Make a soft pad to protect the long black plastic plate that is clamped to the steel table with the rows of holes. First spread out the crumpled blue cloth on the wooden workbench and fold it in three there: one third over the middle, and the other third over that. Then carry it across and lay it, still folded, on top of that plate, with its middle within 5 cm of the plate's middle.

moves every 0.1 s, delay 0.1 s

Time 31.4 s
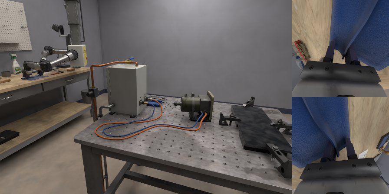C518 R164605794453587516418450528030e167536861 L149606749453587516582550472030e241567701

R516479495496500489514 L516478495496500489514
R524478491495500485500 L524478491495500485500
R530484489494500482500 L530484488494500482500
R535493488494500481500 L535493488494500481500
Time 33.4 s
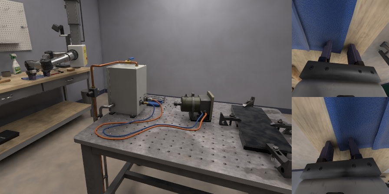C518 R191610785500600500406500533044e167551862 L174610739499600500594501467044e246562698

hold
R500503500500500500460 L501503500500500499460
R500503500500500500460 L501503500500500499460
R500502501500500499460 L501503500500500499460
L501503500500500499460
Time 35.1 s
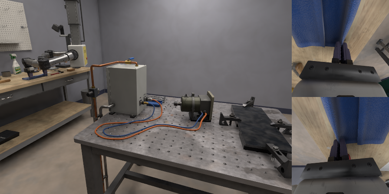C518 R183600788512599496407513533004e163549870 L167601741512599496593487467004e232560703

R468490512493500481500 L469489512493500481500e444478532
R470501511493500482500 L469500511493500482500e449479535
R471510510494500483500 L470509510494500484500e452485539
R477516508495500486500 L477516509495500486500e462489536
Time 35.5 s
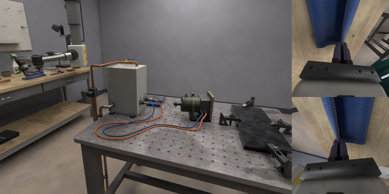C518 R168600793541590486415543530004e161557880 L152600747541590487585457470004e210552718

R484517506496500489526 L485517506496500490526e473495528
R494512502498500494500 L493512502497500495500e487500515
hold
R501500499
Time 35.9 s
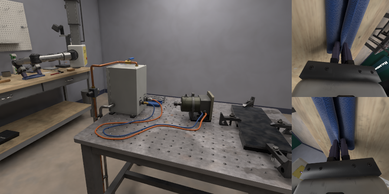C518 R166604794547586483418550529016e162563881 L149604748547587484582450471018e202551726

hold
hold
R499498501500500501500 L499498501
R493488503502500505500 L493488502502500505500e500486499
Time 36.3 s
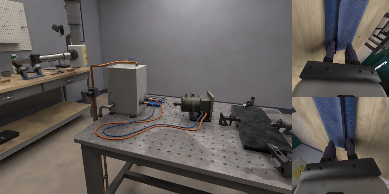C518 R165604794547587483418550529030e162563882 L149604748547587483582450471030e202551726

R487477506504501510500 L487478506503499510522e502478497
R489473512504502512500 L488477511502495513500
R496477519504503510500 L495484516500490513500
R505485525504504507500 L504493519498486511500
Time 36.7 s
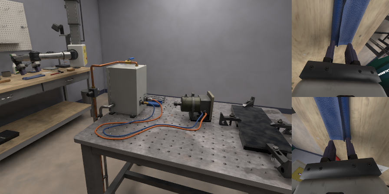C518 R162594799533594487413535534030e160552886 L145596752532594488591466477039e204544724

R510488525503505505500 L509498520497484510500
R511490524502505503500 L510500518496483509500
R511490524502505503500 L510500518496483508500e505496495
R511491524503505503500 L510501518497483508500e505496495
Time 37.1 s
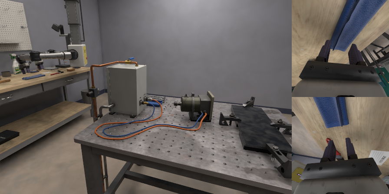C518 R167589811525596489414527542030e158548897 L149595762520597489598480505052e207543721

R512491524503505503500 L511501519497483508500e504497496
R512490524502505503500 L511500519496483508500
R511491525502505503500 L510501518496483508500
R511490525503505503500 L510501518496483508500
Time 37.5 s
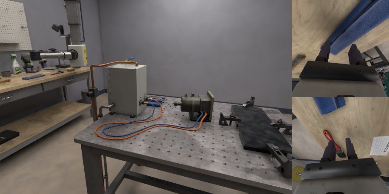C518 R171586820520597490416522549030e158543907 L153596769512599488596491527052e208542720

R512490524503505503500 L510500518496483508500
R512491524502505503500 L510500518496483508500
R511491524502505504500e504485520 L510500518497483508500
R511491524503505504500 L511501519497483508500
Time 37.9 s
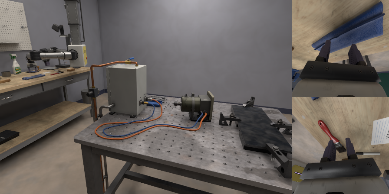C518 R176581831514599492419516556030e160538915 L158596776503599485586505550052e208541720

R512491525503505503500 L511501518496483508500
R512491524502505503500 L510500517496483508500e493495508
R511490524502504503500 L510500518496483508500
R511490525503504503500 L511500518496483508500
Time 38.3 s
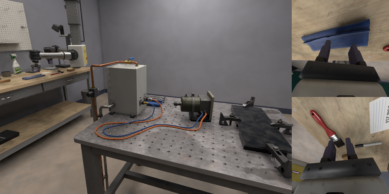C518 R181577841508599494422510562030e162533924 L162596784496598479569518570052e205540724

R511490525503505503500 L511500517496483508500
R512491524502505503500 L511500517496483508500
R512491524502505503500 L510500518496483508500
R511490524503505503500 L511500518496483508500
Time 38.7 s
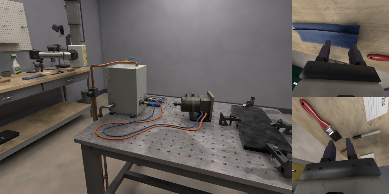C518 R186573852503600497427504568030e165529932 L167596792490595471547530583052e200539729

R510491523503505503500 L510500516497484508500
R507495514 L506500510498490505500
hold
R500500499500500500500
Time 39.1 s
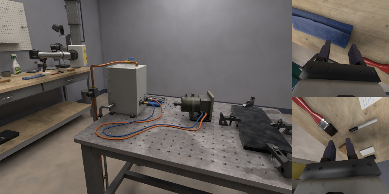C518 R189571858500600500430500571030e167527937 L170596796488593466531536588052e197540734

L500500499
L500502500
L500510500500499500500
L499518499
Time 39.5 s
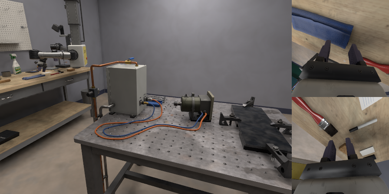C518 R189571858500600500430500571030e167527937 L170599796488593466530536588052e197541734

R500500500 L498523499500499500500e498511502
L498523499e499510500
L499521498
L499518497
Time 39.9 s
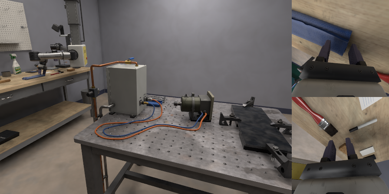C518 R189571858500600500430500571030e167527937 L169607795488593466530536588052e196545734

L499510498
L499507498500500500460
L499507498499500500460
L499507498499500501460
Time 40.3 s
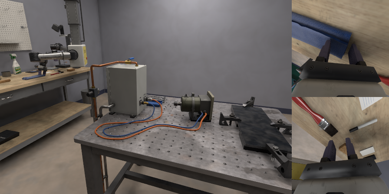C518 R189571858500600500430500571030e167527937 L169608796489594468530534589049e196546734

L499506497498499501460
L498504494497499501460
L498503494498500501500
hold
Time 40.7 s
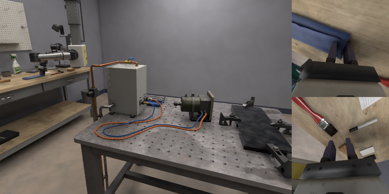C518 R189571858500600500430500571030e167527937 L169609795489594467530535589013e196547734

hold
hold
hold
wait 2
L501499500
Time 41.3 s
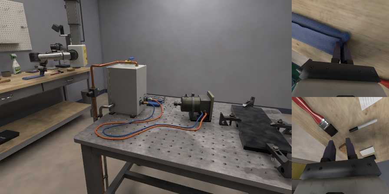C518 R189571858500600500430500571030e167527937 L169609795488593466529536589006e196547734

L499488497
L498474493
L499463487
L502459481
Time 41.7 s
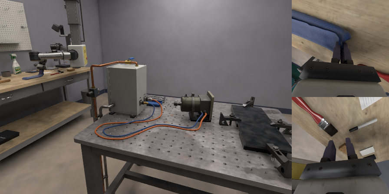C518 R189571858500600500430500571030e167527937 L168597791488593467530535589006e199542731

L507458475e520472479
L513458470499501500500
L516459467
L518460465e535474473
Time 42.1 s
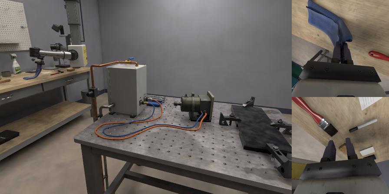C518 R189571858500600500430500571030e167527937 L173582779488593466530536588006e210531720

L518461465499500500500e538470475
L518461465499501500500e540475476
R500500500 L518461465e541481478
L518461465e542481482
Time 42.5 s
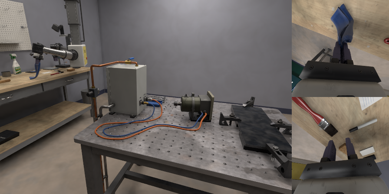C518 R189571858500600500430500571030e167527937 L181565764487593466531536588006e227521709

L518460466499501500500e543482484
L517461466e543483486
L516465468e538489489
L513469473499500500500e531492492
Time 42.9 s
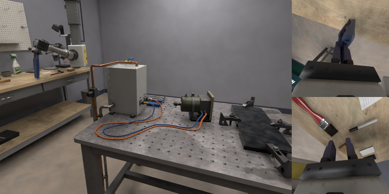C518 R189571858500600500430500571030e167527937 L188548750487593466532537587006e245514703

L508482484e518496496
hold
L500500500
hold
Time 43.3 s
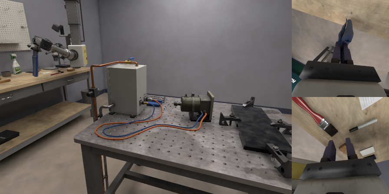C518 R189571858500600500430500571030e167527937 L190544746487593465532537587006e250513702

hold
hold
hold
hold
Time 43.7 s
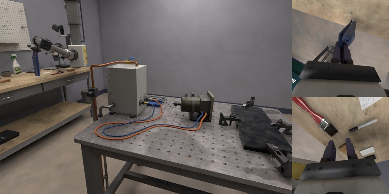C518 R189571858500600500430500571030e167527937 L190544746487593465532537587006e250513702

hold
hold
hold
hold
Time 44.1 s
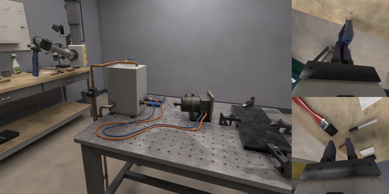C518 R189571858500600500430500571030e167527937 L190544746487593465532537587006e250513702

hold
hold
hold
hold
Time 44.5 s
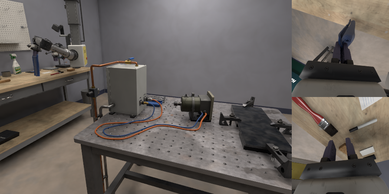C518 R189571858500600500430500571030e167527937 L190544746487593465532537587006e250513702

hold
hold
hold
hold
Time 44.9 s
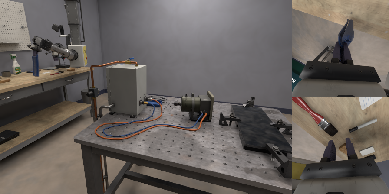C518 R189571858500600500430500571030e167527937 L190544746487593465532537587006e250513702

hold
hold
hold
hold
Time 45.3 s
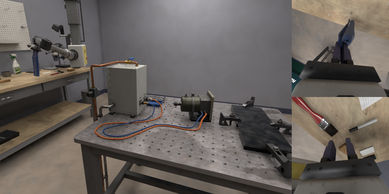C518 R189571858500600500430500571030e167527937 L190544746487593465532537587006e250513702

hold
hold
hold
hold
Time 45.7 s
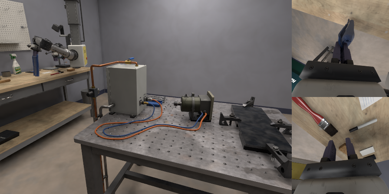C518 R189571858500600500430500571030e167527937 L190544746487593465532537587006e250513702

hold
hold
hold
hold
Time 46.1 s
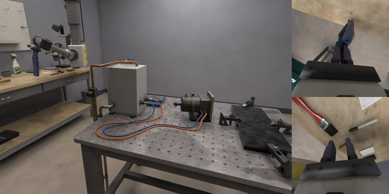C518 R189571858500600500430500571030e167527937 L190544746487593465532537587006e250513702

hold
B499500500
B497501500
B494504500
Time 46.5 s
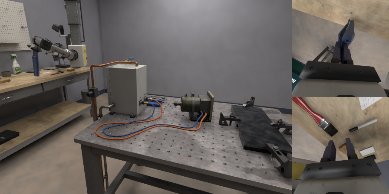C518 R189571858500600500430500571030e168527937 L191544746487593465532537587006e251513702

B490506500
B486508499
B483511499
B479514499
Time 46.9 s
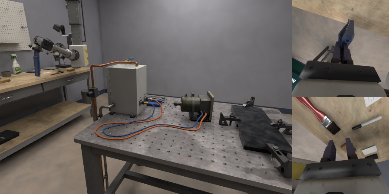C518 R197571856500600500430500571030e174527935 L198544744487593465532537587006e256513699

B474516500
B470518500
B468520499
B464522499
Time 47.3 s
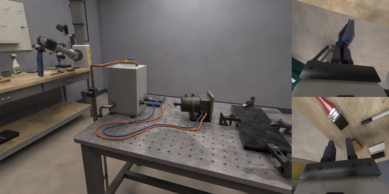C518 R211571850500600500430500571030e188527930 L212544738487593465532537587006e269513694

B461523499
B458526499
B455528498
B451529498
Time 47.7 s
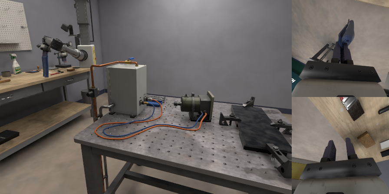C518 R229571844500600500430500572030e208527923 L229544732487593465533537587006e289513687

B449530499
B447532499
B445534499
B443535499
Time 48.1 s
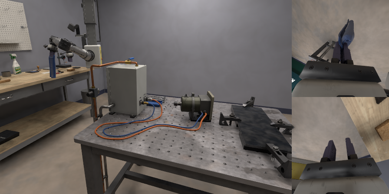C518 R254571835500600500431500572030e233527914 L254544723486593465533537587006e313513678

B441535498
B439536498
B438537498
B436538499
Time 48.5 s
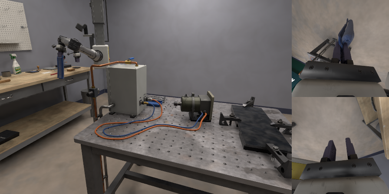C518 R286571824500600500431500572030e262527904 L285544712486593466533537587006e341513667

B435539499
B434539498
B435538498
B434539498
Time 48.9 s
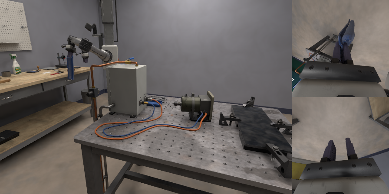C518 R313571814500600500431500573030e293527893 L312544702486593466534537586006e371513656

B434539498
B434538498
B435538499
B436538499
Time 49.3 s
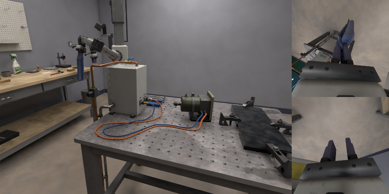C518 R348571802500600500432500573030e324527882 L346544689486593466534537586006e401513645

B437536498
B438535498
B440535498
B442534499
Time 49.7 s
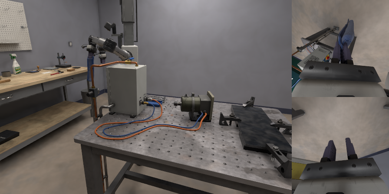C518 R373571793500600500432500573030e354527872 L371544681486593466535537586006e429513634

B443533499
B445531499
B448529498
B451528498
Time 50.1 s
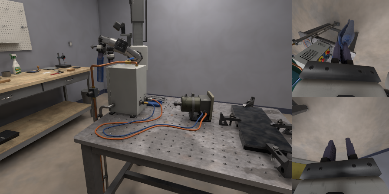C518 R402571783500600500432500574030e380527863 L399544670486593466535537586006e454513625

B454527499
B457525499
B459523499
B462521499
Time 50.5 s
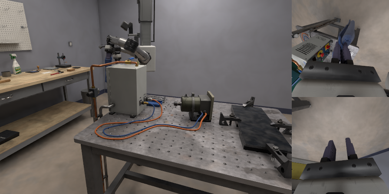C518 R419571776500600500433500574030e400527856 L416544664486593466535537586006e474513617

B466519499
B470517499
B473515500
B477513500
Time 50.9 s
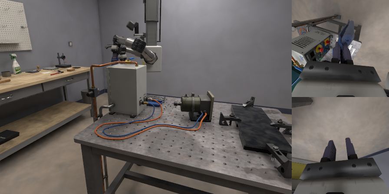C518 R433571771500600500433500574030e415527850 L430544659485593466535537586006e488513612

B481511499
B485508499
B489506500
B493504500
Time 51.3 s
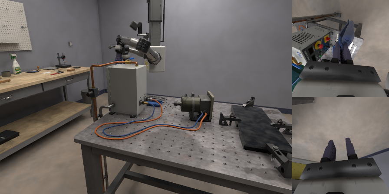C518 R441571768500600500433500574030e423527848 L438544656485593466536537586006e495513609

hold
B498501500
B496503500
B491505500
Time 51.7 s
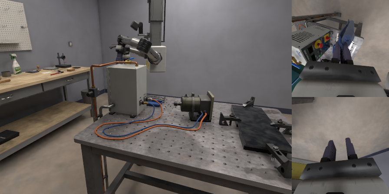C518 R442571767500600500433500574030e424527847 L439544655485593466536537586006e497513608

B486507500
B482510500
B479512500
B475514500
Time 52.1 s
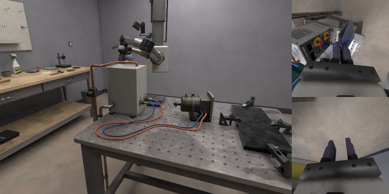C518 R451571764500600500433500574030e432527845 L448544652485593466536537586006e504513606

B471516500
B467519500
B464520500
B461522500
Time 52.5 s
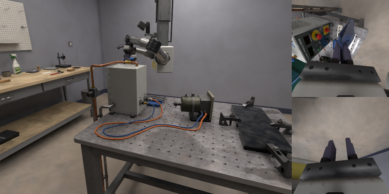C518 R465571759500600500433500574030e447527839 L461544647485593466536537586006e519513600

B458524499
B454525499
B452527500
B449529500
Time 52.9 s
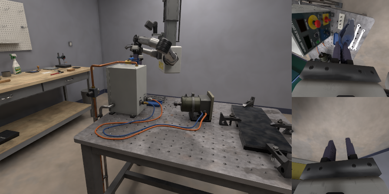C518 R485571752500600500433500574030e467527831 L482544640485593466536537586006e539513592

B446529500
B444531500
B442533500
B441533500
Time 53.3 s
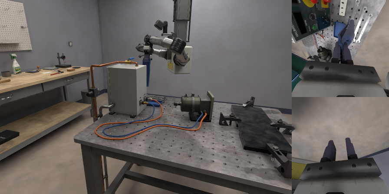C518 R511571742500600500433500574030e493527822 L507544630485593466536537586006e565513583

B439534499
B437535499
B436535500
B434536500
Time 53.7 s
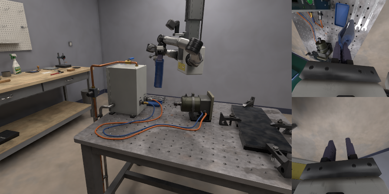C518 R540571731500600500433500574030e522527811 L536544619485593466536537586006e594513572

B434537500
B433537500
B433537500
B433537499
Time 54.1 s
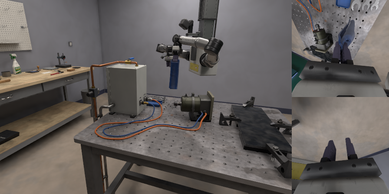C518 R574571719500600500433500574030e553527800 L571544607485593466536537586006e624513561

B434537499
B435536500
B435536500
B435536500
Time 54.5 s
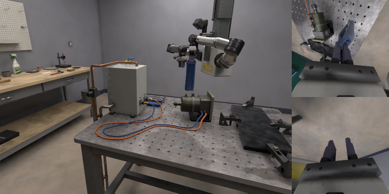C518 R605571707500600500433500574030e583527789 L601544595485593466536537586006e654513549

B437535500
B439534500
B440533499
B442532499
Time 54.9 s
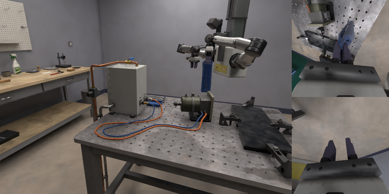C518 R629571698500600500433500574030e612527778 L625544586485593466536537586006e683513539

B444531500
B447529500
B450528500
B452526500
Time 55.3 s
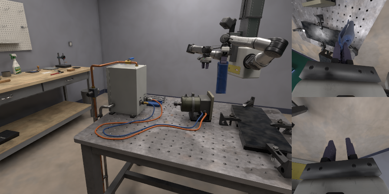C518 R655571689500600500433500575030e637527769 L650544577485593466536537586006e708513530

B455524500
B458523499
B461522499
B465520500
